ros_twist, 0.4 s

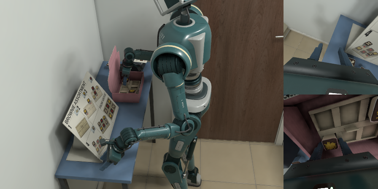R 433 -185 34, 20 2 -98, -12 99 -1, 52. L 307 534 100, 61 20 -77, 31 -95 -1, 52. Base. Camera -205 1414 1273, 25 -74 -62, -96 -27 -6

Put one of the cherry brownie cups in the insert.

right_twist: {linear: {x: -0.002, y: -0.001, z: 0.057}, angular: {x: 0.01, y: -0.01, z: 0.00}}
right_gripper: {position: 0.052}
left_twist: {linear: {x: 0.000, y: 0.000, z: 0.000}, angular: {x: 0.00, y: 0.00, z: 0.00}}
left_gripper: {position: 0.052}
cmd_vel: {linear: {x: 0.000, y: 0.000}, angular: {z: 0.000}}
